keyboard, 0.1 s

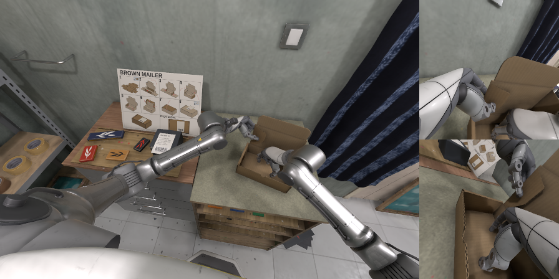R 246 654 386, 0 100 0, -46 0 89, 44, tips 12 10 134, 16 93 135, 7 47 80, -11 43 71. L 201 544 473, 74 60 -30, -38 1 -93, 0, tips 17 -41 132, 19 -58 132, 7 -47 69, -11 -45 61. Base. Head 15 50. Camera 1541, 0 77 64, 100 0 0

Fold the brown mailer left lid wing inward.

R> x15 index 0 -1 0 L> w1 q1 ring 0 -1 0
